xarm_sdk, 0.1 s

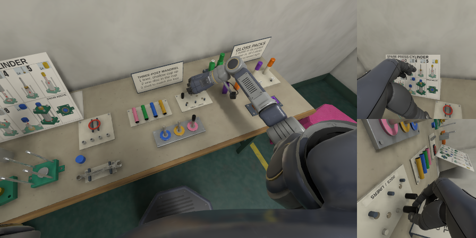R 583 -212 55, 58 17 -80, -27 96 0, 3, tips 15 34 125, 16 60 126, 6 44 70, -9 40 61, -21 39 55. L 366 322 407, 45 -25 -86, -76 -61 -22, 96, tips 15 12 123, 21 -106 124, 4 -106 125, -13 -107 122, -28 -104 102. Base. Head -14 59. Camera 99 -17 636, 50 -13 -86, -25 -97 0
right.set_servo_cartesian([582.6, -212.4, 54.5, -180.0, 37.1, -164.0])
right.set_gripper_position(25)
right.move_thumb(15.0, 34.3, 125.1)
right.move_index(15.6, 60.2, 126.0)
right.move_middle(6.2, 44.1, 69.6)
right.move_ring(-9.5, 39.9, 61.5)
right.move_little(-20.6, 39.0, 55.3)
left.set_servo_cartesian([365.7, 322.2, 406.6, -165.5, -27.7, -58.5])
left.set_gripper_position(850)
left.move_thumb(15.0, 12.0, 123.1)
left.move_index(21.1, -105.6, 124.2)
left.move_middle(4.0, -106.2, 125.3)
left.move_ring(-12.6, -106.9, 121.5)
left.move_little(-28.2, -104.4, 102.2)
base.move(0.0, 0.0, 0.0)
head.move(-14.5, 58.8)

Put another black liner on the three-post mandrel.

right.set_servo_cartesian([553.9, -195.2, 81.9, -180.0, 37.0, -164.0])
right.set_gripper_position(0)
right.move_thumb(15.7, 43.6, 122.7)
right.move_index(16.9, 51.2, 123.5)
right.move_middle(6.2, 44.1, 66.6)
right.move_ring(-9.5, 39.9, 58.4)
right.move_little(-20.6, 40.0, 53.3)
left.set_servo_cartesian([365.6, 322.3, 406.6, -165.4, -27.7, -58.5])
base.move(-0.1, -0.1, 0.0)
head.move(-14.4, 58.8)
